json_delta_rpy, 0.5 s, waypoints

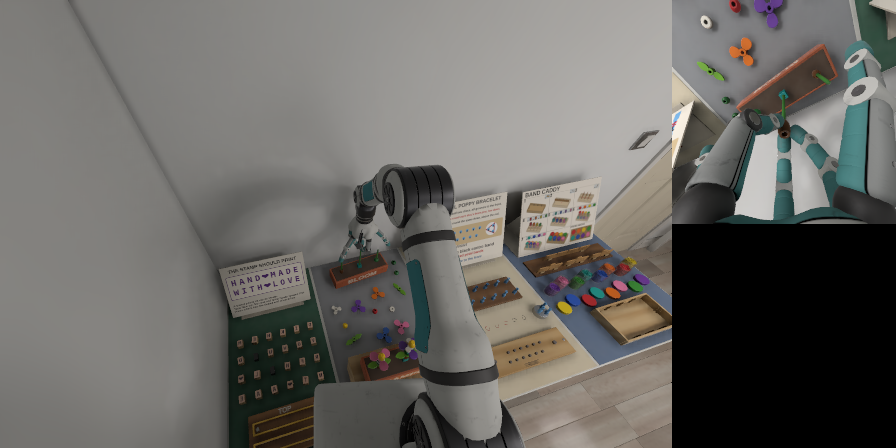R 681 52 189, 0 0 -100, 94 34 0, 12, tips 0 -14 146, 97 -31 141, 8 11 147, -8 11 146, -98 -32 141. Base. Camera 24 183 1009, 69 -4 -73, -5 -100 0

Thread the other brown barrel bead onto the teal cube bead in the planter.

{"arm": {"position": {"x": 0.0, "y": 0.0, "z": -40.0}, "grip": 0.00, "thumb": {"thumb_x": 0.0, "thumb_y": 3.6, "thumb_z": -2.3}, "index": {"index_x": -0.2, "index_y": 0.0, "index_z": 0.1}, "middle": {"middle_x": -2.8, "middle_y": -3.3, "middle_z": -2.3}, "ring": {"ring_x": 1.9, "ring_y": -3.0, "ring_z": -2.3}, "little": {"little_x": -0.7, "little_y": -0.2, "little_z": -0.8}}}
